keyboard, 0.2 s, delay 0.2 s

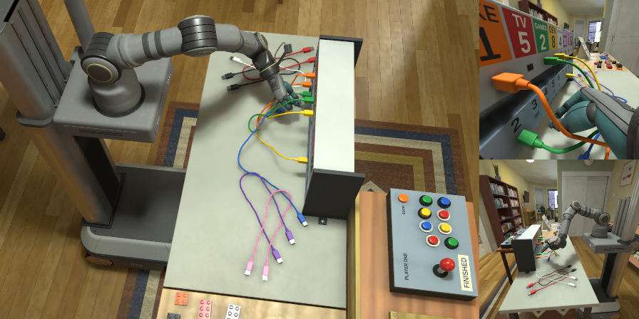R 183 1175 912, 73 68 -8, -12 1 -99, 0, tips 13 34 105, 14 45 106, 5 36 62. Base. Camera 1262, 0 86 52, 100 0 0

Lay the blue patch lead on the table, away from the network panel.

> d5 w1 thumb 1 3 -2 index 0 -3 -1
